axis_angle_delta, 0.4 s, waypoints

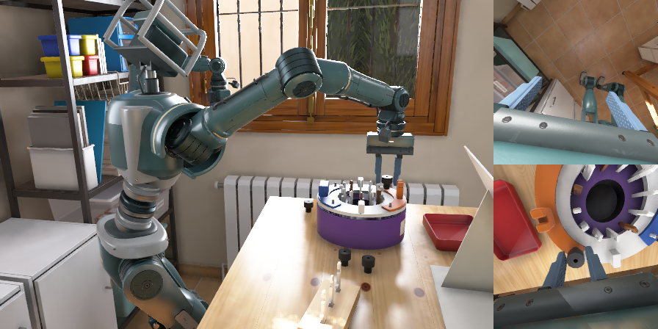R 502 -425 119, -2 0 -100, -74 67 1, 32. L 385 325 186, 0 0 -100, 0 -100 0, 110. Base. Camera -310 -1176 465, 46 85 -27, 88 -48 -3

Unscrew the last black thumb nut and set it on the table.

right position: 0.0 0.0 0.0; rotation: 0.06 0.06 -1.00 4.8; gripper: 2.0
left position: 0.0 0.0 0.0
base: 0.0 0.0 0.0
